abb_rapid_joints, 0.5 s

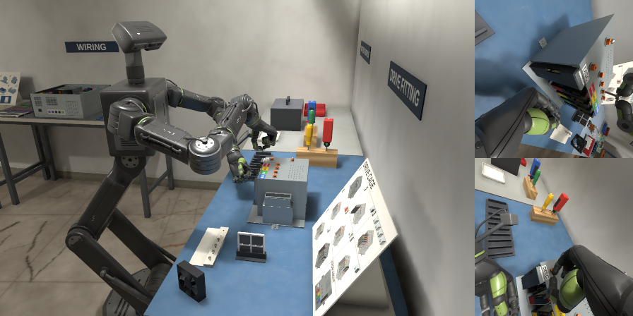R joints 74 31 -68 109 59 -77 38, 488 -29 197, -1 1 -100, 82 58 0, 0, tips 17 35 106, 19 54 109, 7 43 68, -10 41 60, -21 40 54. L joints 63 40 -97 114 -147 17 -6, 408 -62 111, -1 -100 4, -53 4 85, 0, tips 15 -44 124, 21 -54 126, 4 -51 125, -13 -51 121, -28 -53 109. Torso joints 421. Base. Camera 457 -1319 676, -5 93 -37, 100 4 -3
T_ROB_R: MoveAbsJ [74.3,31.2,-68.1,108.9,59.0,-77.3,38.0], vmax, fine, tool0;
T_ROB_R: g_MoveTo 0.0;
T_ROB_R: Set_thumb [17.2,34.6,106.2];
T_ROB_R: Set_index [18.7,54.1,108.6];
T_ROB_R: Set_middle [6.6,43.4,67.6];
T_ROB_R: Set_ring [-9.7,41.5,60.1];
T_ROB_R: Set_little [-21.2,39.9,54.5];
T_ROB_L: MoveAbsJ [63.0,40.4,-97.4,113.8,-147.5,17.0,-6.2], vmax, fine, tool0;
T_ROB_L: g_MoveTo 0.0;
T_ROB_L: Set_thumb [15.0,-44.2,124.3];
T_ROB_L: Set_index [21.3,-54.2,125.7];
T_ROB_L: Set_middle [4.4,-50.6,125.4];
T_ROB_L: Set_ring [-12.8,-50.8,121.5];
T_ROB_L: Set_little [-27.7,-52.9,109.3];
Set_torso [421.3];
Set_base [0.0,0.0,0.0];

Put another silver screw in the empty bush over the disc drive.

T_ROB_R: MoveAbsJ [74.3,27.5,-69.7,100.3,57.8,-73.2,34.3], vmax, fine, tool0;
T_ROB_R: g_MoveTo 0.6;
T_ROB_R: Set_thumb [17.5,37.5,104.7];
T_ROB_R: Set_index [19.7,50.6,106.1];
T_ROB_R: Set_middle [6.6,44.4,66.6];
T_ROB_R: Set_ring [-9.8,41.6,59.9];
T_ROB_R: Set_little [-21.2,40.9,53.5];
T_ROB_L: MoveAbsJ [63.0,40.4,-97.4,113.8,-147.6,17.0,-6.2], vmax, fine, tool0;
T_ROB_L: Set_thumb [14.8,-47.7,122.7];
T_ROB_L: Set_index [20.6,-51.2,124.7];
T_ROB_L: Set_middle [4.5,-49.6,124.9];
T_ROB_L: Set_ring [-12.8,-50.7,121.5];
T_ROB_L: Set_little [-27.7,-53.1,109.3];
Set_base [0.0,-0.1,0.0];
